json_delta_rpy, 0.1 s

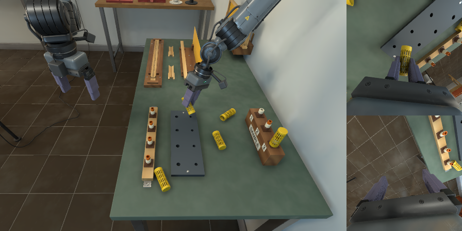R 391 37 221, 0 0 -100, 0 100 0, 94. L 187 334 94, 25 -23 -94, 84 -43 33, 25. Base. Camera 732 436 576, -67 -20 -71, -31 95 3

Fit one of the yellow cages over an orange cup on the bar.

{"left": {"position": {"x": 5.1, "y": -14.8, "z": 3.8}, "rotation": {"roll": -6.3, "pitch": 3.1, "yaw": 1.6}, "grip": 0.00}}
